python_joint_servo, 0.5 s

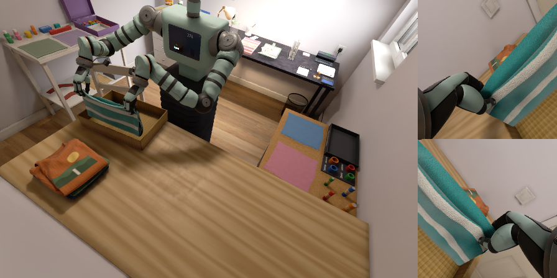R joints 35 46 -18 112 70 -97 58, 518 -237 192, 11 2 -99, 97 20 11, 3, tips 15 35 103, 14 52 105, 3 50 105. L joints 54 13 -42 104 62 -137 113, 486 5 193, 10 1 -99, -99 -9 -10, 2, tips 14 -36 102, 15 -52 106, 4 -49 105. Torso joints 365. Base. Camera 935 549 794, -62 -23 -75, -48 87 12
right.servo_j([0.615, 0.806, -0.319, 1.947, 1.228, -1.698, 1.012])
right.gripper.move(0.003)
right.move_thumb(0.015, 0.035, 0.103)
right.move_index(0.014, 0.052, 0.105)
right.move_middle(0.003, 0.050, 0.105)
left.servo_j([0.939, 0.226, -0.730, 1.816, 1.076, -2.397, 1.977])
left.gripper.move(0.002)
left.move_thumb(0.014, -0.036, 0.102)
left.move_index(0.015, -0.052, 0.106)
left.move_middle(0.004, -0.049, 0.105)
torso.move(0.365)
base.move(0.000, 0.000, 0.000)

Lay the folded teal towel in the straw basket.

right.servo_j([0.588, 0.785, -0.339, 1.915, 1.183, -1.652, 0.975])
right.gripper.move(0.000)
right.move_thumb(0.016, 0.055, 0.093)
right.move_index(0.017, 0.034, 0.098)
right.move_middle(0.004, 0.041, 0.101)
left.servo_j([0.916, 0.245, -0.773, 1.790, 1.014, -2.292, 1.942])
left.gripper.move(0.000)
left.move_thumb(0.016, -0.055, 0.093)
left.move_index(0.017, -0.033, 0.098)
left.move_middle(0.004, -0.041, 0.101)
